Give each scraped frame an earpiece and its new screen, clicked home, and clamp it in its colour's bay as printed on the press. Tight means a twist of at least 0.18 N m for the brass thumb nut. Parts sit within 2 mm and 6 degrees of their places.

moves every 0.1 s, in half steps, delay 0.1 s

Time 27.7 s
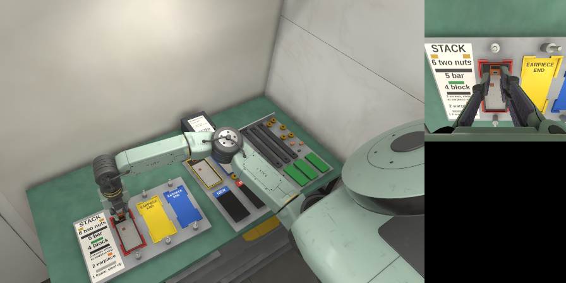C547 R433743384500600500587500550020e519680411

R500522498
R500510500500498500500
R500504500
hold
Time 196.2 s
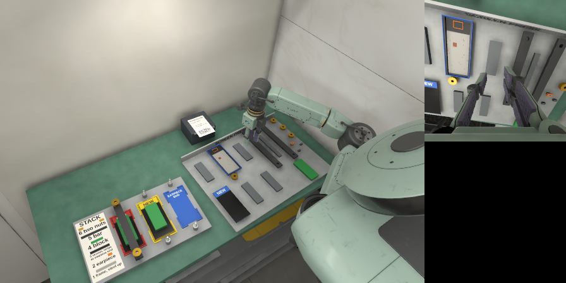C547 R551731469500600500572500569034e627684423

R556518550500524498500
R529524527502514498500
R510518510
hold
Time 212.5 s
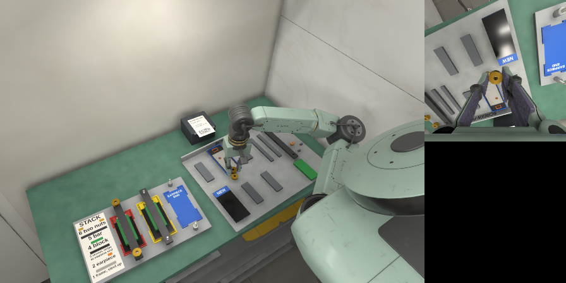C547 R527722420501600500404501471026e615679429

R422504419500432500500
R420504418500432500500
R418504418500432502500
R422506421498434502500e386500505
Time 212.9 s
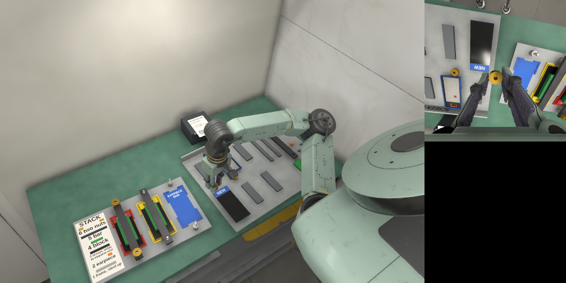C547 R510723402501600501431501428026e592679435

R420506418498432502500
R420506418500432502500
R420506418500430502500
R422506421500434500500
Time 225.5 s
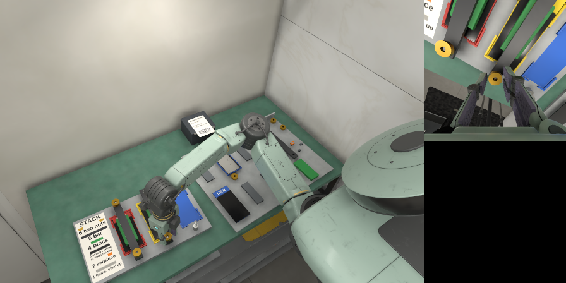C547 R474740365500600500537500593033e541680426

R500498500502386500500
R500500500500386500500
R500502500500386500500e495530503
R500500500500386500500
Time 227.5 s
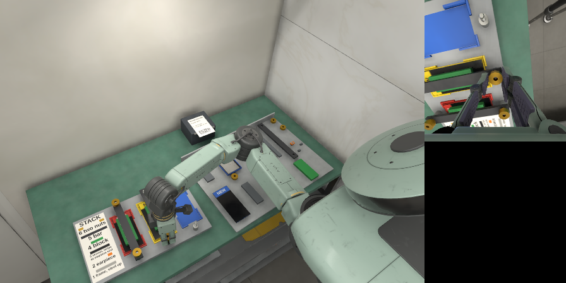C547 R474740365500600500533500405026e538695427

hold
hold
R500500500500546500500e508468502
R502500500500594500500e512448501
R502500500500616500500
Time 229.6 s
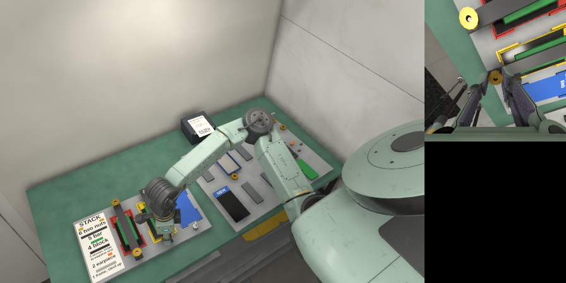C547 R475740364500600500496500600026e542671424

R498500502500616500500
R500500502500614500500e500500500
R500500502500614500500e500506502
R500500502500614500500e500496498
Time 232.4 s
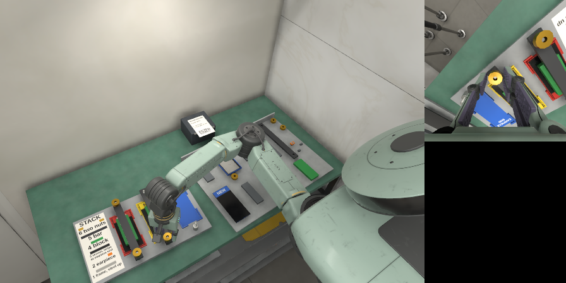C547 R475740365500600500400500509033e539692427

R500500502500386500500e504486501
R500500500500386500500
R500500500502386500500
R500500500500384500500
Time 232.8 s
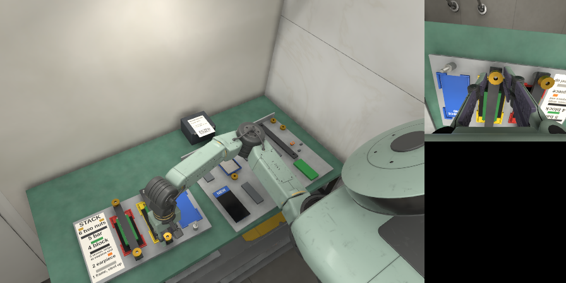C547 R475740365500600500427500432033e539691427

R500500500500386500500
R498500500500386500500e502490500
R498500500500394500491e504482501
R500500502500430500500
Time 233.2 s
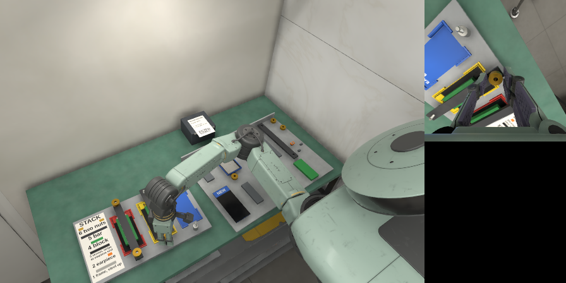C547 R475740365500600500502500400033e538693427

R500500500500470500500
hold
hold
R500500500500548500500
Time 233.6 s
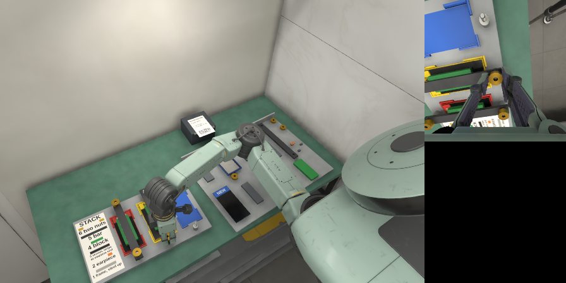C547 R475740365500600500533500406026e539692427

R500500500500594500500
R500500500500616500500
R500500500500614500500
R500500500500614500500
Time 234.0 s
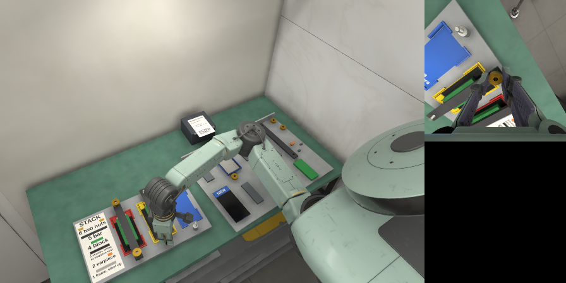C547 R475740365500600500480500402026e539689427

R500500500500616500500
R500500500500614500500
R500500500500614500500
R500500500500616500500
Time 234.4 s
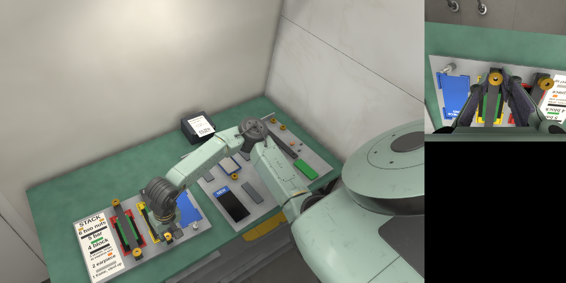C547 R475740365500600500415500448026e540684427

R500500500500616500500
R500500502500616500500
R500500502500616500500
R500500502500618498500
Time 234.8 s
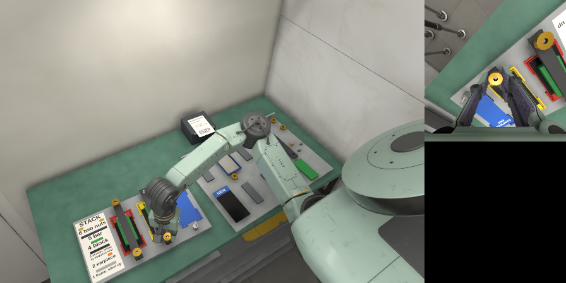C547 R475740364500600500404500527026e541678426

R500500500500618498500
R500500500500616498500e500472490
R500500500500614500500e500500500
R500500502500616500500e502504502
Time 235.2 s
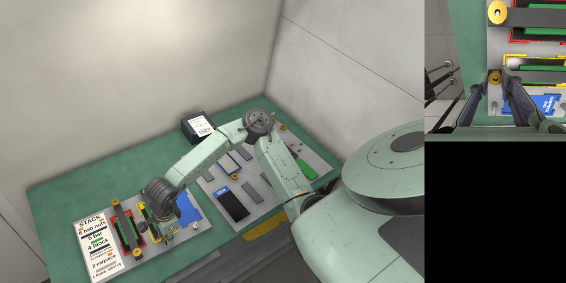C547 R474740364500600500456500590026e542671424

R500500502500616500500e500496498
R500500500500616498500e496504499
R500500500500616498500
R500500500500616500500e501490496
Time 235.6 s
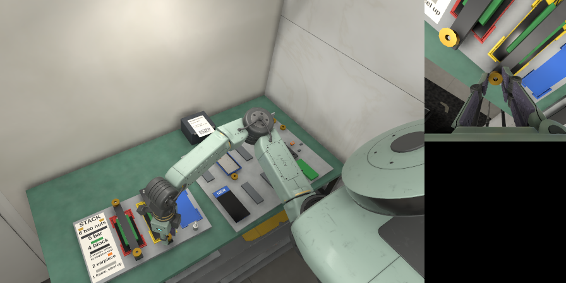C547 R474740364500600500537500593026e542672424

R500500500500616500500e500504502
R500500500500614500500
R500500500500614500500e498502500
R500500500500614500500e498510502
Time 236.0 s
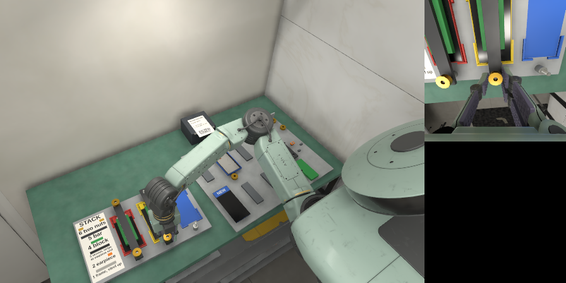C547 R474741365500600500594500534026e542671424

R500500500498608500507
R500500500498570500500
R500500500500522500500
R500500500500462500500
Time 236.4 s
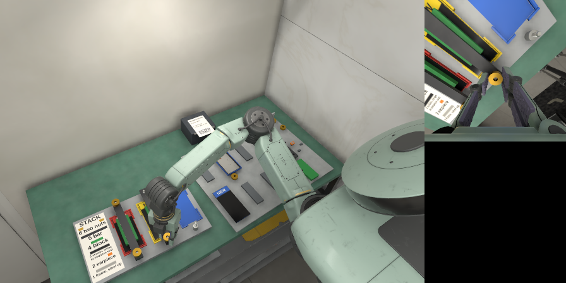C547 R474740365500600500594500466029e543670424

R500500500500412500500
R500500500500392500500e492536508
R500500500500386500500
R500500500502386500500
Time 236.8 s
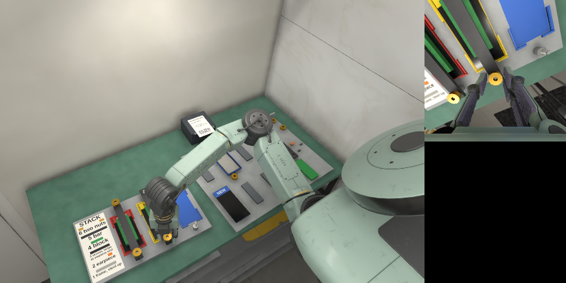C547 R474740365500600500599500514033e542675425

R500500500502386500500
R500500498500384500500
R500502500500386500500e495532505
R500500500500386500500
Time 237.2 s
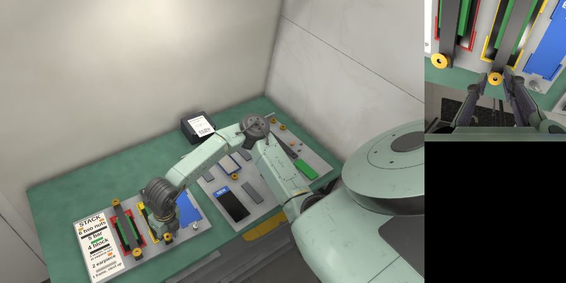C547 R474740365500600500556500583033e541680426

R500500498500384500500
R500500500500384500500
R500500500500386500500
R502500500500386500500
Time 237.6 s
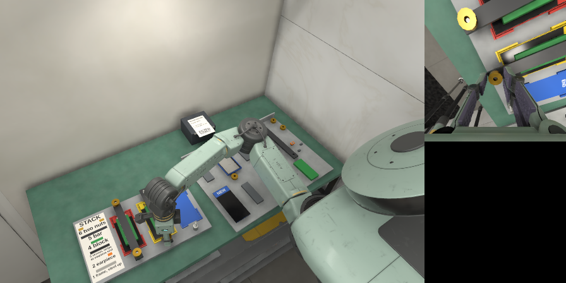C547 R474741364500600500478500597033e540686427

R502500500500386500500e496524501
R500500500500384502500
R500500502500386502500
R500500500502386500500
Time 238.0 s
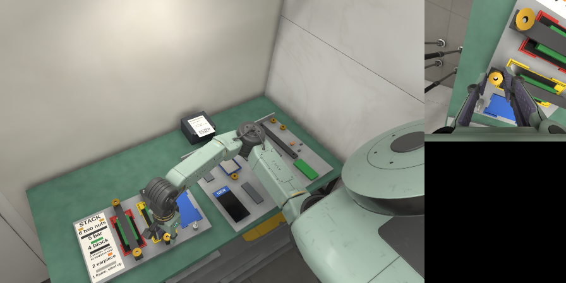C547 R475740365500600500413500549033e539691427

R500502500502386500500
R500500500500388500500e500500500
R500500502500384500500e504488501
R500500502500384500500
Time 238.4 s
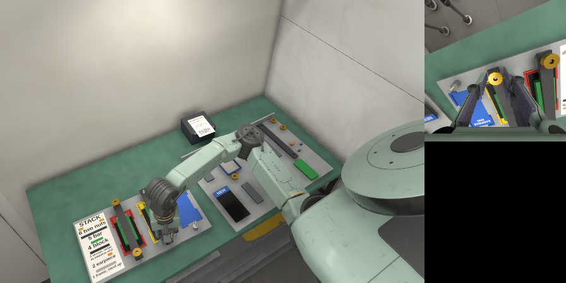C547 R475741365500600500405500470033e539693427

R500500500500384500500
R500500500500386500500
R500500500502384500500e498504500
R500500500502384500500e504482501
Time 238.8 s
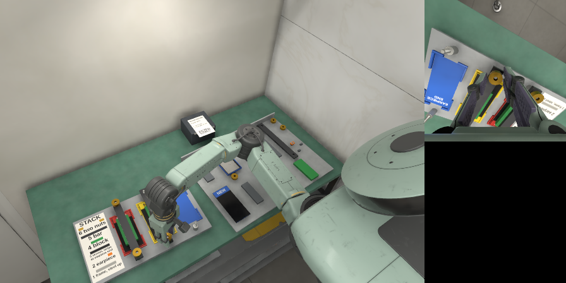C547 R475740365500600500457500410033e539694427

R498500500500392500491
R500500500500430500500
R500500500500472500500
hold
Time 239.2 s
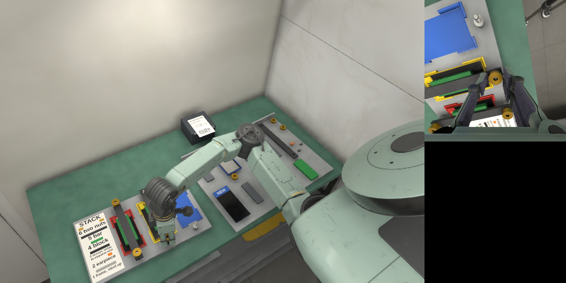C547 R474741365500600500527500404029e539692427

R500500502
hold
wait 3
R500500502500544500500
R500500502500588500500
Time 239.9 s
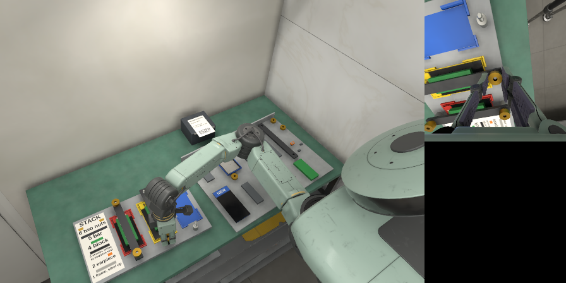C547 R474741365500600500530500405026e538692427

R500500502500608500500
R500500502500610500500
R502500502500610500500
R502500502500612500500
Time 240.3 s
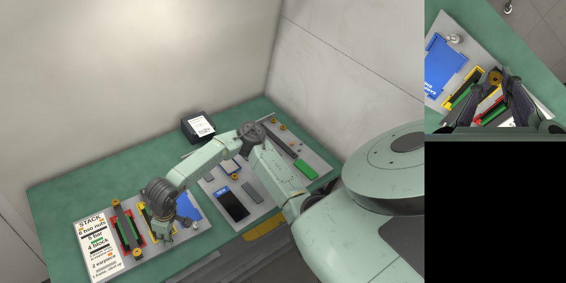C547 R474741365500600500463500407026e539689427

R502500502500610500500
R502500500500612500500
R502500500500610498500
R500500500500610498500
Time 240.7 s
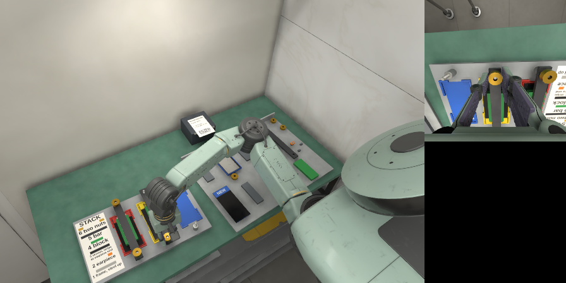C547 R474741365500600500408499461026e540684427

R500500500500610500500
R502500500500608500500
R500500500500610500500
R500500500500608498500
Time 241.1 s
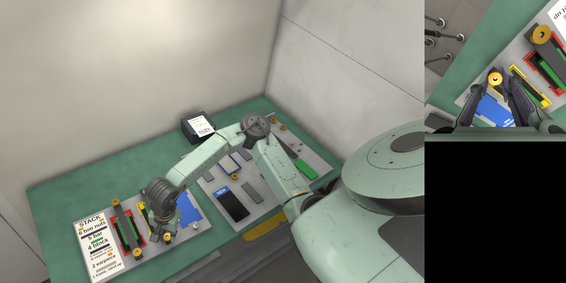C547 R474741365500600500407500538026e541679426

R500500500500608500500
R500500500500610500500
R500500500500610500500e503478495
R500500500500606500500e500504502
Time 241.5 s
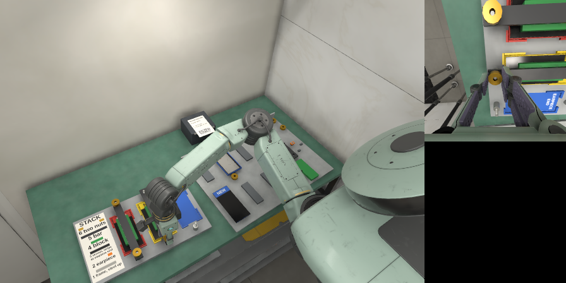C547 R474741365500600500462500592026e542672424

R500500500500608500500
R500500500500608500500e498504500
R498500500500610500500e498508502
R498500500498602500490
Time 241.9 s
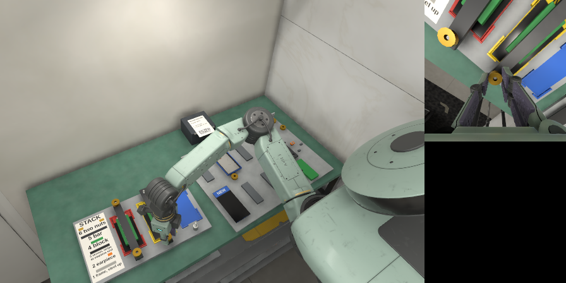C547 R474741365500600500537500593026e542671424

R498500500498566500490
R498500500500532500490
R500500500500530500500e500500500
R498500500500546500500e495520505
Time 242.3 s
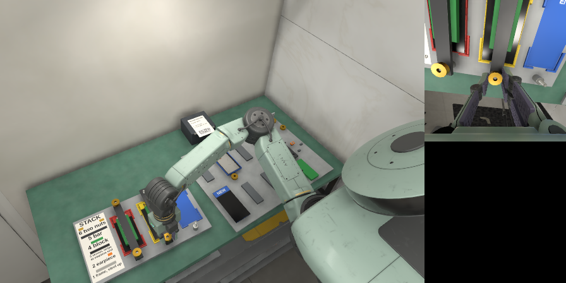C547 R474741365500600500578500563025e542671424

R498500500500556500500e497518505
R498500500500558500500
R498500500500560500500
R498500500500562500500
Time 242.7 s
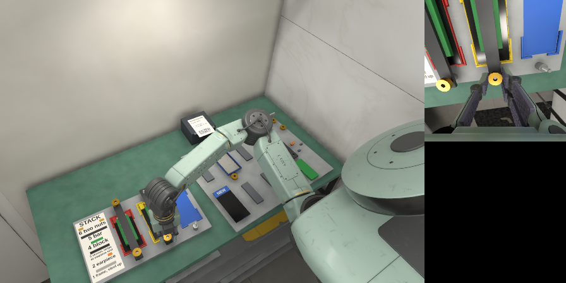C547 R474741365500600500594500533026e542673424

R500500502500562500500
R500500502500556500500
R500500502500538500500
hold
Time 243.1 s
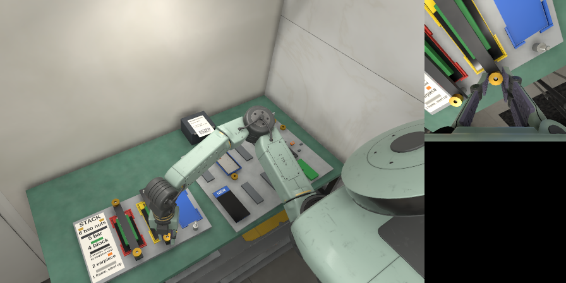C547 R474741365500600500600500492026e542669423

hold
hold
R500498500500502500510
R500498500500502500509
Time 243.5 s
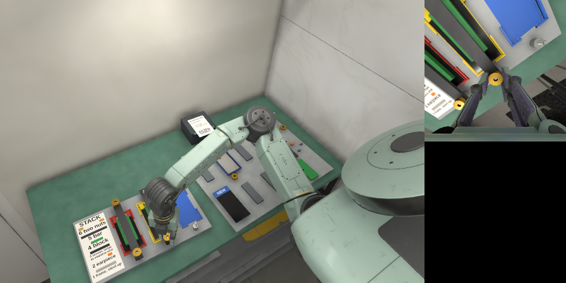C547 R474741365500600500599500485025e543668423

R500498500500500500500
hold
hold
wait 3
R503478503e504516509
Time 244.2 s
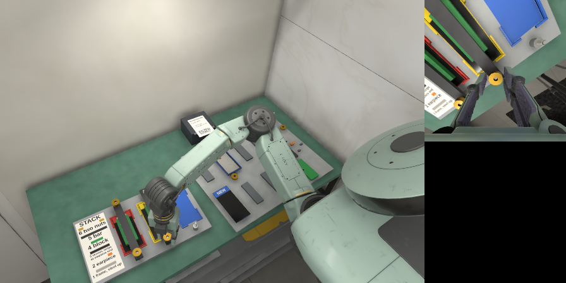C547 R474741365500600500599500485034e543668423

R511458513500498500500e516522518
R533460542500492500500e549518529
R558480570500486500500e584512537
R571492586500482500500e606514540
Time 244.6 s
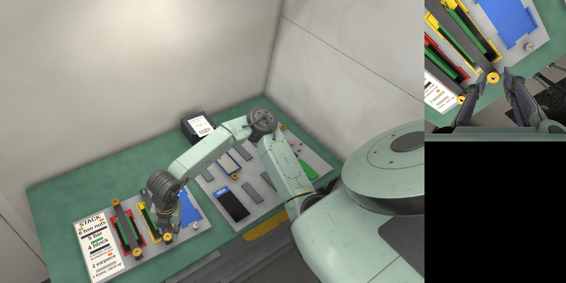C547 R477734368500600500599500487034e547671426

R572494588500482500500e609514533
R574494589500482498500e611518527
R576494591500482498500e613520519
R572496588500482498500e610518511
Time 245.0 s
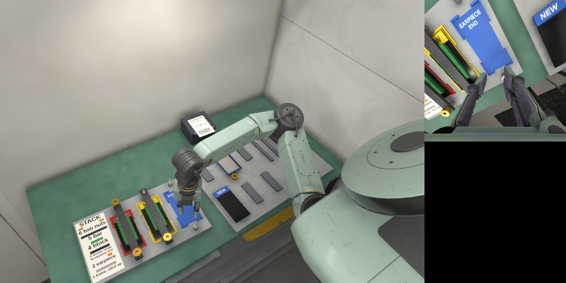C547 R493733387500600500600500500034e571674434

R571494586502482500500e609506498
R572494588502480500500e607508491
R574494589500480498500e601516488
R572496588500482498500e591526486
